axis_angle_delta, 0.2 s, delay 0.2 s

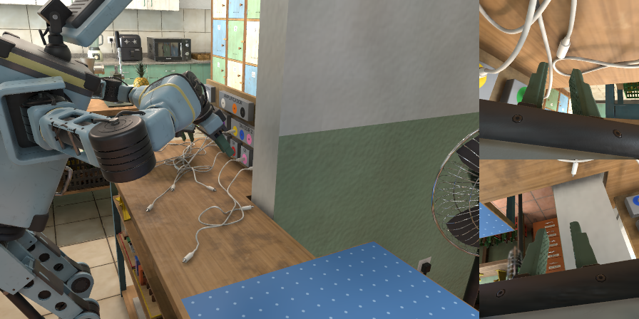R 482 -330 234, 57 0 -82, 1 100 0, 28. L 612 359 52, 39 42 -82, -74 67 -1, 28. Base. Camera 65 -1217 568, 43 83 -35, 89 -45 3

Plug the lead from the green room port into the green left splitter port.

right position: 0.0 0.0 0.0
left position: -0.6 0.5 -0.5; rotation: 0.01 -0.22 -0.98 0.4; gripper: 2.0
base: 0.0 0.0 0.0
